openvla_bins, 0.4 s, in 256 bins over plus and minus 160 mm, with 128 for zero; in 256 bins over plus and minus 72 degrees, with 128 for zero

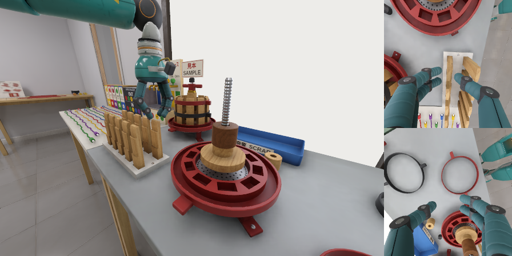R 254 5 98, 0 94 34, -88 16 -45, 44, tips 0 -31 145, 12 30 146, -12 30 147. L -107 -45 380, 0 94 34, -66 25 -70, 23, tips 0 21 145, 12 -20 147, -12 -20 147. Base. Head 27 20. Camera 252, 0 -94 -34

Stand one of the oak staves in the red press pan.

128 128 128 128 128 128 91 128 128 128 128 128 128 128 128 128 125 145 134 128 127 128 23 128 122 128 128 133 128 128 133 128 128 128 128 128 128
